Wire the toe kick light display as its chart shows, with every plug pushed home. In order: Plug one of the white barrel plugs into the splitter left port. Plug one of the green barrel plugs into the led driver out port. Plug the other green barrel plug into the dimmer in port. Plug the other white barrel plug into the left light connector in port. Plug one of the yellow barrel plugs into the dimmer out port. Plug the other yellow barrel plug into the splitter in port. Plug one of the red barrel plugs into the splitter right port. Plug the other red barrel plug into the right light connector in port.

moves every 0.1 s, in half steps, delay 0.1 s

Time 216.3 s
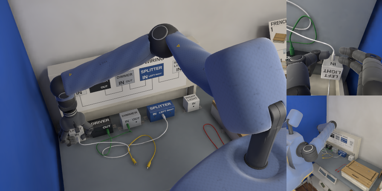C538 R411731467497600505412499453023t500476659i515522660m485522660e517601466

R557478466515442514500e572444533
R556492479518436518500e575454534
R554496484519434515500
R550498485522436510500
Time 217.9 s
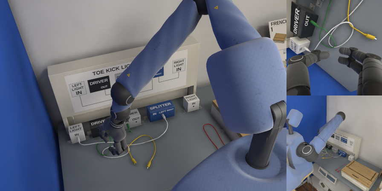C538 R451726453471594518577535447023t500477659i515522660m485522660e549572473

R540496488507436475500e502474485
R540498488504436472500
R542502487500436471500
R544508487493438471500e500500500
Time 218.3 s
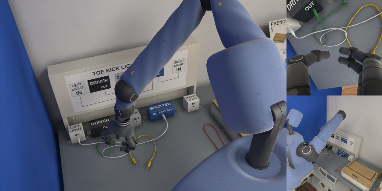C538 R461727451482598512598519493023t500477659i515522660m485522660e549566469

R547514488491438471500e503524516
R540522488491446478500e502532520
R534524488494456485500e506542527
R526522488495470491500e508540527
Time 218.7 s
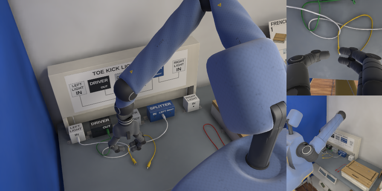C538 R471731448497600502593502536023t500477659i515522660m485522660e550572473

R519516492497482497500e505526515
R510510493499492498500
R505504494
hold
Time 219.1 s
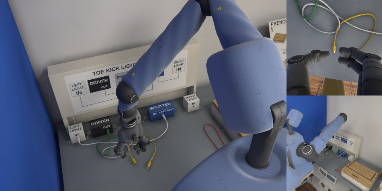C538 R475734447500600500588500547023t500477659i515522660m485522660e551574475

hold
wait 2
R498498499
R497498497
R497498497
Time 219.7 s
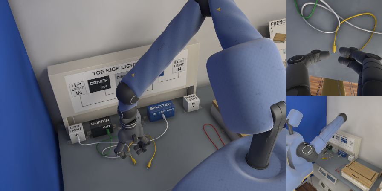C538 R475735447500600500588500547023t500477659i515522660m485522660e551574475

hold
hold
R497512503500496500500
R492528509500494500500
R491542511500492500500
